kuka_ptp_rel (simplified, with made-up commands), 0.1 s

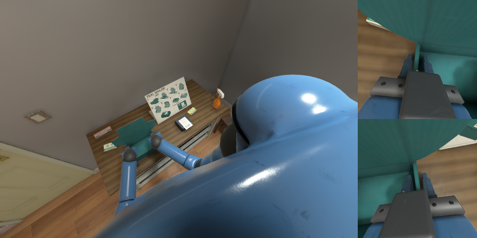R joints -22 -1 83 -26 -49 32, 534 -108 39, 63 -9 -77, 0 -99 12, 28. L joints -22 0 82 -22 -49 27, 537 100 35, 61 6 -79, -5 -99 -11, 28. Torso joints 718. Base. Camera 89 -40 907, 45 -31 -84, -57 -82 0

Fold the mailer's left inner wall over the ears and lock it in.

R: PTP_REL {A1 -0.11, A2 -0.13, A3 2.30, A4 1.25, A5 -2.30, A6 -3.81}
L: PTP_REL {A1 0.72, A2 -0.42, A3 3.18, A4 1.61, A5 -2.88, A6 -3.44}
L: GRIP(67.7)
